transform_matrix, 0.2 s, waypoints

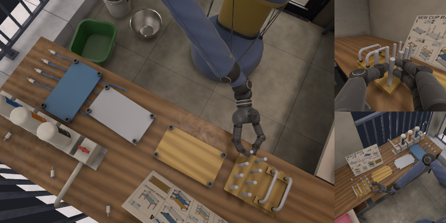R 869 315 105, 78 57 -27, 59 -81 0, 7, tips 0 -12 176, 15 17 177, -15 17 177. Base. Camera 1143 88 1112, -25 -14 -96, -48 88 0
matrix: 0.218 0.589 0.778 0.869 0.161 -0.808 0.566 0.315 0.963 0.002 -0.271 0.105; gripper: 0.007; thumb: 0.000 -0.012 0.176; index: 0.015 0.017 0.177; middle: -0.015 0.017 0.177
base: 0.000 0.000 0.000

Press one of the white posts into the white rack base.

matrix: 0.217 0.589 0.779 0.868 0.161 -0.808 0.566 0.315 0.963 0.002 -0.271 0.112; gripper: 0.000; thumb: 0.000 0.017 0.158; index: 0.015 -0.007 0.167; middle: -0.015 -0.007 0.167
